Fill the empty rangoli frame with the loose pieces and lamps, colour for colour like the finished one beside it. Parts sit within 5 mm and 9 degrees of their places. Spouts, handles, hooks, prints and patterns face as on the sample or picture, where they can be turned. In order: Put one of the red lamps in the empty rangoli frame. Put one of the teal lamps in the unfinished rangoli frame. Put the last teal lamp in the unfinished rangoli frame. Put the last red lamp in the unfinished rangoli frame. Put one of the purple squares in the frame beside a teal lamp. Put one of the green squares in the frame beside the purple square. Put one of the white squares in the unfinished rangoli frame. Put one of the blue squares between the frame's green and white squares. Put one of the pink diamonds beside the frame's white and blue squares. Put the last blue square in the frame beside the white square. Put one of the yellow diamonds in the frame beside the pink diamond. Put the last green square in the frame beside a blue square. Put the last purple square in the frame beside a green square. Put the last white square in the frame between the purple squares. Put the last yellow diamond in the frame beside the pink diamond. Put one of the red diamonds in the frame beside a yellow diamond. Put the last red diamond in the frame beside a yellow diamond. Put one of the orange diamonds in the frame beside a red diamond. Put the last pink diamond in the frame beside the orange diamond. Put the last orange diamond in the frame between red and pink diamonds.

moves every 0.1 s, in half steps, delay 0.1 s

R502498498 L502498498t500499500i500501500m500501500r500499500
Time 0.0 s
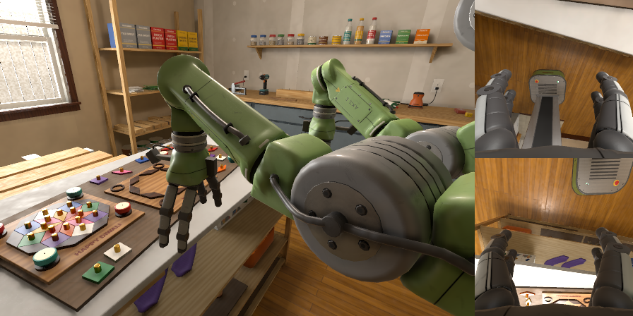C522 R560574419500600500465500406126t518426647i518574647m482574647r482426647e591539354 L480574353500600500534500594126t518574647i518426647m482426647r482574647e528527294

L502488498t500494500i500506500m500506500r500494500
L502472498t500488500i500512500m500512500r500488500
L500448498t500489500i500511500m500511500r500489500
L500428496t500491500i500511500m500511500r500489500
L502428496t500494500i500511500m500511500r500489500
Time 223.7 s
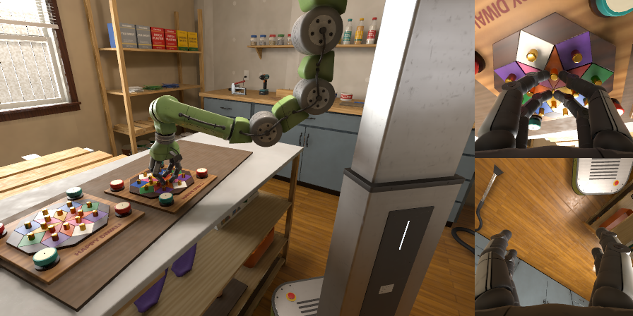C522 R694574527500600500402500480126t518426647i518574647m482574647r482426647e655539467 L438599446486598515427500432014t518515647i518485647m482490646r482508646e523551438

Lt500503499i500497499
hold
hold
L502488500
L500472498
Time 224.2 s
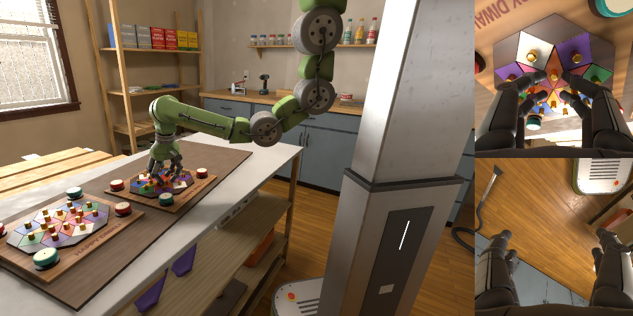C522 R694574527500600500402500480126t518426647i518574647m482574647r482426647e655539467 L438599446486598515427500432021t518519646i518481646m482482646r482518646e523551438

L496448492
L487428485
L472418465
L456418446
L437432427
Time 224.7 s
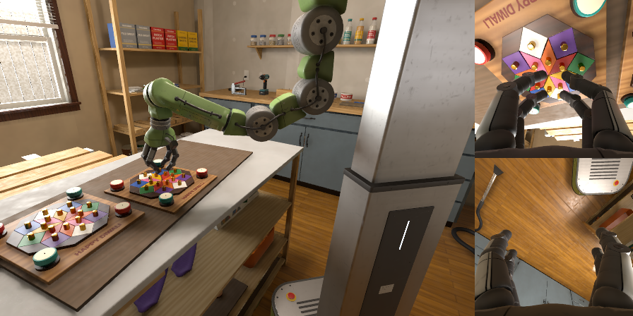C522 R694574527500600500402500480126t518426647i518574647m482574647r482426647e655539467 L432580440486598516427500432021t518519646i518481646m482482646r482518646e514542435

L424454413
L420476406
Re500502500 L420490408e428436455
L428496415
L441498429
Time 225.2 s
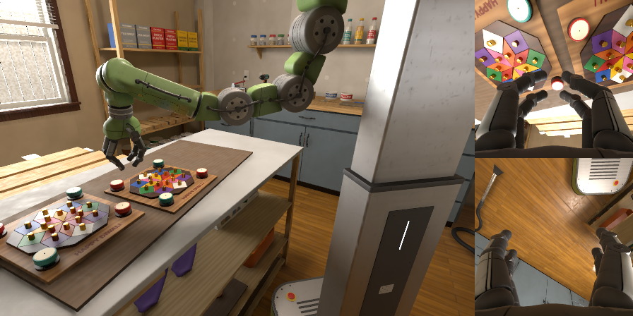C522 R693574527500600500402500480126t518426647i518574647m482574647r482426647e655539467 L413574418487598516427501432021t518519646i518481646m482482646r482518646e493526424

L460500450
L475498469
L489498486
L498498496
hold
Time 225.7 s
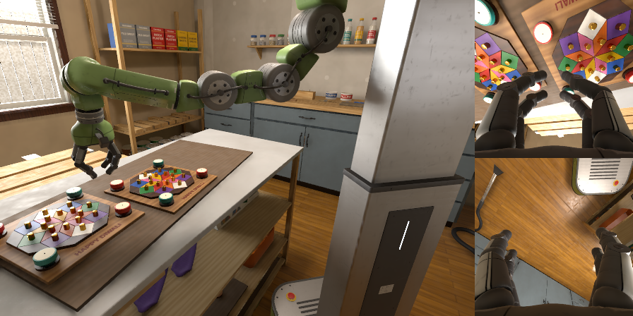C522 R694574527500600500402500480126t518426647i518574647m482574647r482426647e656539467 L405574408486598516427501432021t518519646i518481646m482482646r482518646e487520420

hold
L502500500
hold
hold
hold
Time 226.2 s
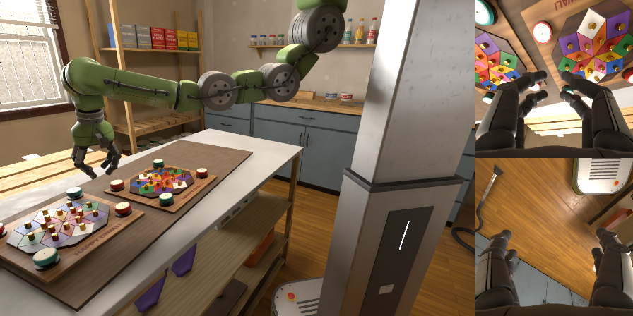C522 R694574527500600500402500480126t518426647i518574647m482574647r482426647e655539467 L404574408486598516427500432021t518519646i518481646m482482646r482518646e487520420

hold
hold
hold
hold
hold
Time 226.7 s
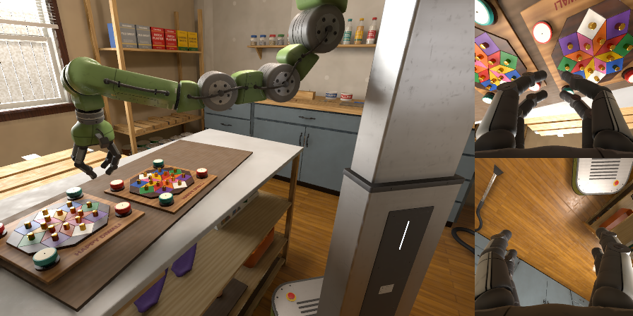C522 R694574527500600500402500480126t518426647i518574647m482574647r482426647e655539467 L405574408486598516427500432021t518519646i518481646m482482646r482518646e487520420

hold
hold
hold
hold
hold
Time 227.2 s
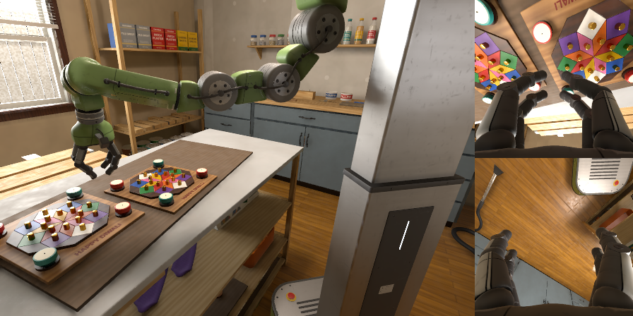C522 R694574527500600500402500480126t518426647i518574647m482574647r482426647e655539467 L405574408486598516427500432021t518519646i518481646m482482646r482518646e487520420

done
